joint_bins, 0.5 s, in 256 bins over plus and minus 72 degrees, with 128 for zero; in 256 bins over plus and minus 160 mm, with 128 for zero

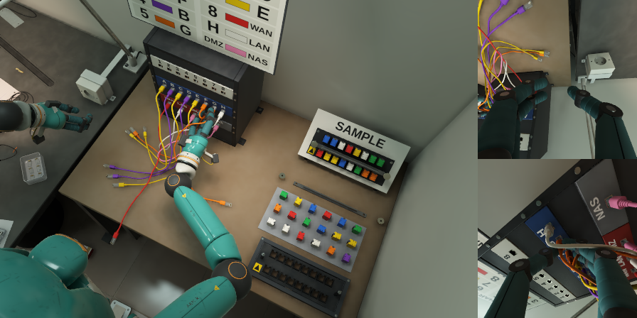R joints 62 34 -67 85 -39 -55 -44, 682 -68 203, 99 14 7, -1 53 -85, 10, tips 0 -3 144, 12 14 143, -12 33 146. L joints 64 81 -57 126 54 -62 -31, 501 254 197, 62 -11 -77, 19 98 1, 31, tips 0 24 145, 12 -23 147, -12 -23 147. Torso joints 480. Base. Camera 162 -394 1171, 40 17 -90, 46 -89 3

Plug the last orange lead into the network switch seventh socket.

128 128 128 128 128 128 128 0 128 128 128 128 128 128 128 128 128 128 128 128 128 128 128 128 62 128 128 128 128 128 128 128 128 128 128 128 128 128
